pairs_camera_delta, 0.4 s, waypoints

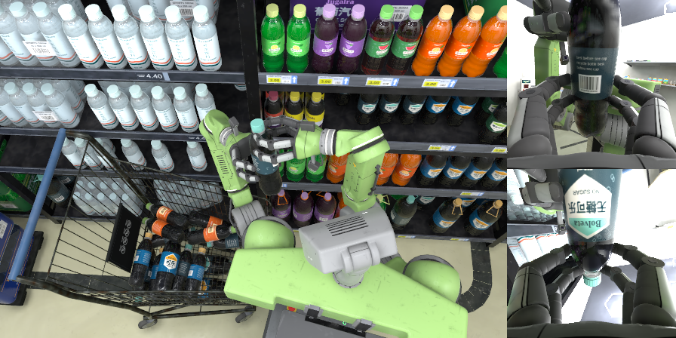R 21 -79 1064, -93 -10 36, -32 70 -64, 53, tips 19 -34 146, 18 35 146, -18 19 146, -18 -18 145. L 31 -10 1141, 58 47 -67, -79 51 -32, 56, tips 18 36 146, 18 -35 146, -18 -35 146, -18 36 146. Base. Camera 2432, -5 -46 -88

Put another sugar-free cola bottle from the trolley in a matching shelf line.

R: position x=+0 y=-3 z=-3 rotation rx=-0.1 ry=-0.1 rz=+0.0 grip=-15 thumb thumb_x=+0 thumb_y=+35 thumb_z=-13 index index_x=+0 index_y=-49 index_z=-22 middle middle_x=+0 middle_y=-44 middle_z=-28 ring ring_x=+0 ring_y=+42 ring_z=-27 | L: position x=+0 y=-1 z=-1 rotation rx=+0.0 ry=+0.3 rz=-0.1 grip=-15 thumb thumb_x=+0 thumb_y=-36 thumb_z=-13 index index_x=+1 index_y=+50 index_z=-23 middle middle_x=+1 middle_y=+50 middle_z=-23 ring ring_x=+1 ring_y=-51 ring_z=-22 | base forward=+0 left=+0 turn_left=+0.0
